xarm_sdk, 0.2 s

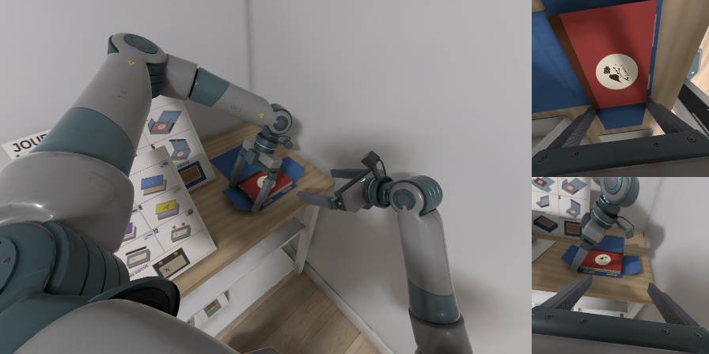R 586 155 94, 27 77 -58, 94 -33 0, 128. L 485 356 19, -48 15 -86, -31 -95 0, 115. Base. Head 32 46. Camera 124 45 590, 59 37 -72, 53 -85 0
right.set_servo_cartesian([586.0, 155.2, 94.2, 179.7, -54.8, 71.1])
right.set_gripper_position(850)
left.set_servo_cartesian([485.3, 355.6, 18.7, 179.8, 30.3, -17.9])
left.set_gripper_position(762)
base.move(0.0, 0.0, 0.0)
head.move(32.2, 45.7)

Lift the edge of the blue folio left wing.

right.set_servo_cartesian([586.1, 155.4, 94.2, 179.7, -54.8, 71.1])
left.set_servo_cartesian([481.4, 355.1, 20.1, 180.2, 41.0, -18.2])
left.set_gripper_position(687)
